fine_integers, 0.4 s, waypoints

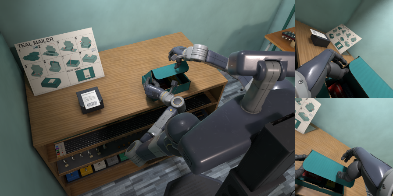R 548 -23 1040, 25 5 -97, 97 -7 25, 40, tips 15 19 124, 24 75 126, 6 74 125, -10 41 66, -21 39 59. L 562 107 949, 93 -29 -21, -32 -94 -10, 0, tips 17 -38 124, 24 -52 125, 3 -50 125, -10 -43 56, -22 -41 51. Base. Camera -267 511 1839, 60 -28 -75, -41 -91 1
54792,-2286,103965,21749,20484,3341,3998,1550,1947,12431,2414,7459,12561,625,7431,12499,-1019,4071,6608,-2130,3934,5927,56223,10728,94917,23086,-4776,18871,0,1701,-3826,12391,2418,-5196,12516,281,-4954,12461,-994,-4330,5570,-2189,-4139,5121,0,0,0

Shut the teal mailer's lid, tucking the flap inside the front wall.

55705,-1304,100056,20909,20876,2605,4040,1559,1960,12431,2416,7456,12563,618,7511,12469,-1022,4075,6626,-2101,3941,5906,56282,10551,94616,23138,-4906,18705,0,1201,-6226,11291,2099,-4065,12017,493,-3868,11864,-1006,-4358,5549,-2116,-4055,5201,-2,12,-1
